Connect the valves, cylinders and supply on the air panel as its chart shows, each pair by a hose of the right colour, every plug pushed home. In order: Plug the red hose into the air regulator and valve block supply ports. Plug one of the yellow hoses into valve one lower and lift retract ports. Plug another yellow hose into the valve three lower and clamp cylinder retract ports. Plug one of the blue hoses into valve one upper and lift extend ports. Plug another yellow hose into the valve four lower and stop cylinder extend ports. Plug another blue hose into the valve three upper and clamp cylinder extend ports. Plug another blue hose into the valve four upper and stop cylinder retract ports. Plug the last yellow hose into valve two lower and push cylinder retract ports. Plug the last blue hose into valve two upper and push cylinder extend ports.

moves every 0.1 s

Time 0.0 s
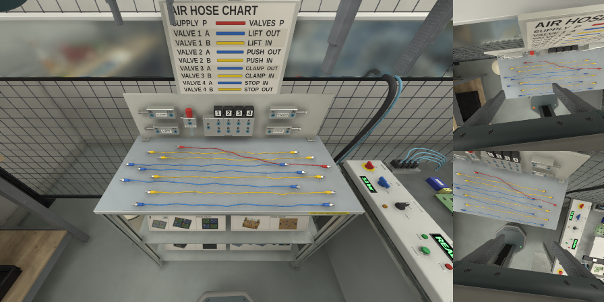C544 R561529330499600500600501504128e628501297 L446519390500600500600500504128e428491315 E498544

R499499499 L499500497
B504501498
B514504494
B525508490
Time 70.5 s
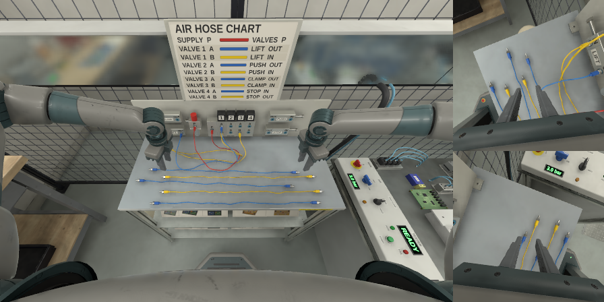C553 R588664351514599502519500402038e640558305 L431662350486599503518500598039e372555318 E500553

R536526489500517500500 L498535491500483500500
R522525493500512500500e504510494 L499528495500488500500e502529499
R513519496500508500500 L499520497500492500500e501525498
R505510498 L499511498
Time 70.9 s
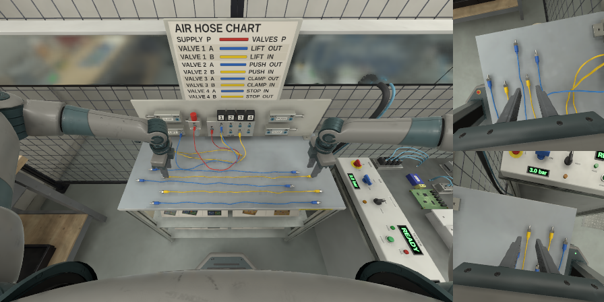C553 R597672349514599500502499400038e643561300 L431672348486599500502500600039e372563317 E500553

hold
L500501499501499499500
hold
L500499499
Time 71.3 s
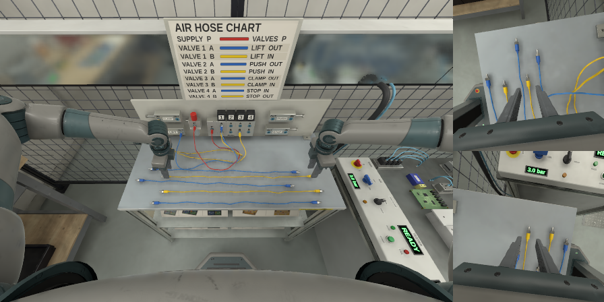C553 R598673348514599500501499400038e643562300 L431673348486599500500500600039e372565317 E500553

L499499499500500500500
L499499499
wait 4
R498499500
L499500500
hold
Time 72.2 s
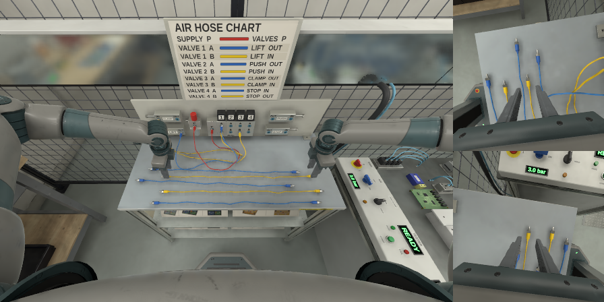C553 R598673349514599500501499400038e643562300 L431673348486599500500500600039e372565317 E500553

R499499499 L499500499
hold
hold
R500504499500500500494 L498506499500500500489
R501510499500500499485 L496513500500500500480
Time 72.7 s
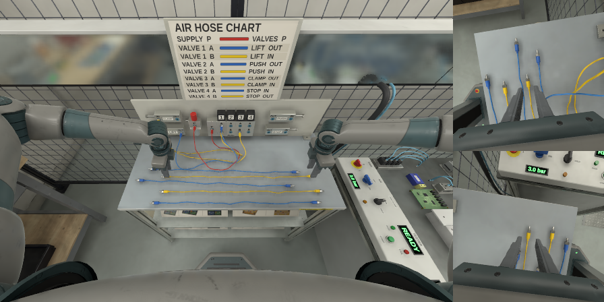C553 R598674349514599499501499400024e643562301 L430674348486599500500500600019e372565317 E500553

R502517499 L494520500
R503521500501500499500 L494523501
R503522499 L495520501500500500500
R502519499 L497516500
